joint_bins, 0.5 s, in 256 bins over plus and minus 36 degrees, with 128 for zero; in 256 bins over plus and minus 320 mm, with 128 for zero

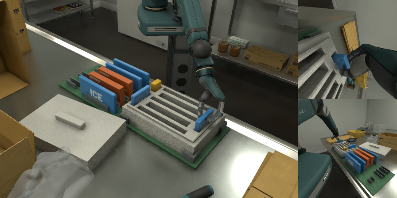R joints -100 61 66 5 -50, -58 761 119, 40 41 -82, -74 67 -2, 23, tips 16 28 124, 21 66 125, 5 66 125. Torso joints 732. Base. Camera 203 1480 745, -7 -80 -60, -100 7 2

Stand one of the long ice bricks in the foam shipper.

134 114 131 140 133 63 128 128 128 128 128 128 128 128 128 128 128 128 128
